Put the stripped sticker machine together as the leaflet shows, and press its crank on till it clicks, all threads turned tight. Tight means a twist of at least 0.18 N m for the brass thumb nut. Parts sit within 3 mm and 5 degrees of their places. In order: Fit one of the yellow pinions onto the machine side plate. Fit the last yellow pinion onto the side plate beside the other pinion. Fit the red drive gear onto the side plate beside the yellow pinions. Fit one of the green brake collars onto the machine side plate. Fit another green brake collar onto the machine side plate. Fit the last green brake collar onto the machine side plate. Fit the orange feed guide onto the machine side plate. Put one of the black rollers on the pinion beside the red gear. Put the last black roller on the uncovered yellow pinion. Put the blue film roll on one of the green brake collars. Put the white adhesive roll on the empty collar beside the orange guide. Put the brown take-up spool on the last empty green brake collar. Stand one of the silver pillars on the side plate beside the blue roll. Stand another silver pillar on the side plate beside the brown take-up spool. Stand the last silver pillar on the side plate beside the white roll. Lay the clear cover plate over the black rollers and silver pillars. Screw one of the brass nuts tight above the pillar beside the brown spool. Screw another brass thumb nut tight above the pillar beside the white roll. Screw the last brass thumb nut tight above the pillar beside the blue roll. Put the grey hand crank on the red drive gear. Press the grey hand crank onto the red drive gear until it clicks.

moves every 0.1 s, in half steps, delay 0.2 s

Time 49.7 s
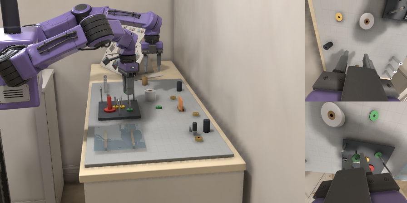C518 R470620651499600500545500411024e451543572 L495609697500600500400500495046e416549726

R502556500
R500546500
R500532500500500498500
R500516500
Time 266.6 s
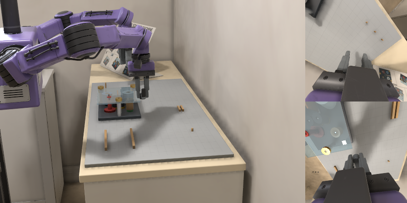C518 R482611612502600497600498509021e445544538 L463605714500600500439500579039e389558752

R372474579498502502500e493450556
R386488570498502502500e497460558
R421514550
R454534528
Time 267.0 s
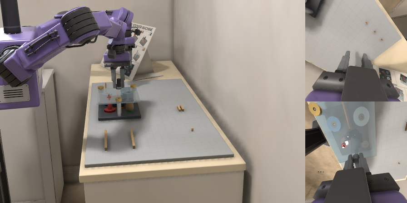C518 R460605626502600496600499508021e444535546 L463605714500600500439500579039e389558752

R481536511
hold
hold
hold
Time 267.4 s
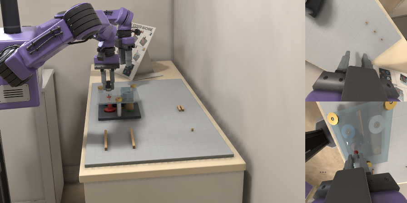C518 R452610631501600495600499507021e445533552 L463605714500600500439500579039e389558752

hold
hold
hold
hold
hold
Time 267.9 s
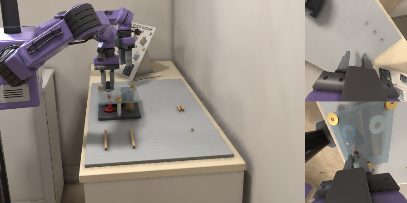C518 R452610631501600495600499507021e445534552 L463605714500600500439500579039e389558752

R502506498
R502514498
R502520498
R500520498
R500514500
hold
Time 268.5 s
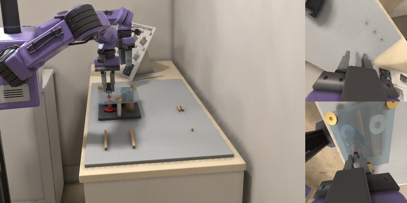C518 R452612630501600495600499507021e445534552 L463605714500600500439500579039e389558752

hold
R500500500500502500500
hold
hold
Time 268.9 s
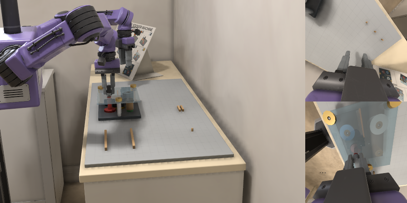C518 R452614630501600495600499507021e446535553 L463605714500600500439500579039e389558752

R500500500
R500502500
R500504500
R500506500
hold
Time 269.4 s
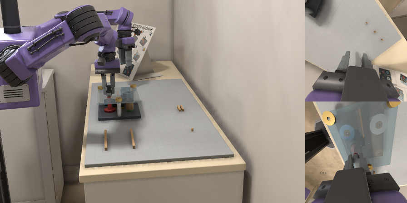C518 R452614631501600495600499506021e446535553 L463605714500600500439500579039e389558752

R500502498500500500511
hold
hold
R500500500
